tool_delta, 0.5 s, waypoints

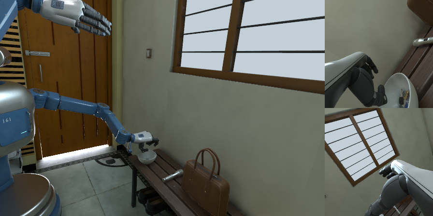R -327 -124 849, 29 40 87, 95 -16 -25, 136, tips 21 -16 175, 30 148 177, 6 149 178, -18 150 173, -40 147 146. L -40 666 1250, 37 80 47, -83 51 -21, 29, tips 23 -31 156, 23 -102 158, 9 -62 105, -14 -57 94, -30 -55 85. Camera 780, 2 26 97, 100 -7 0

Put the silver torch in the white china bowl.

R500500500 L515479478500500500501t500500500i500500500m500500500r500500500l500500500
